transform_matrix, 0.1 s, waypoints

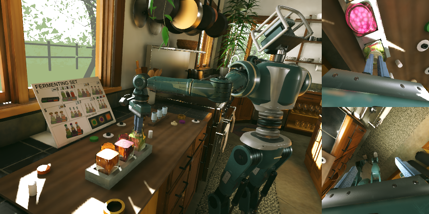R 364 -202 254, 0 0 -100, 0 -100 0, 110. L 67 726 131, 0 1 -100, 99 13 0, 13. Base. Camera -686 1010 476, 86 -43 -28, -42 -90 11
right matrix: 1.000 -0.001 0.000 0.364 -0.001 -1.000 0.001 -0.202 0.000 -0.001 -1.000 0.254; gripper: 0.110
left matrix: -0.133 0.991 -0.004 0.067 0.991 0.133 0.005 0.726 0.006 -0.003 -1.000 0.131; gripper: 0.013
base: 0.000 0.000 0.000

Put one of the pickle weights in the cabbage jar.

left matrix: -0.134 0.991 -0.004 0.067 0.991 0.134 0.005 0.726 0.006 -0.003 -1.000 0.132; gripper: 0.014
